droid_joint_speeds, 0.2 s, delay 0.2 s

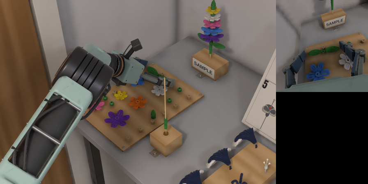R joints 5 70 36 70 66 -48 109, 833 61 20, 74 -32 -59, -39 -92 0, 118. Torso joints 307. Base. Camera -152 -437 919, 65 38 -66, 46 -89 -6

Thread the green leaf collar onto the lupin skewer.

[0.00, 0.00, 0.00, 0.00, 0.00, 0.00, 0.00, 0.32, 0.000, 0.000, 0.000, 0.00]
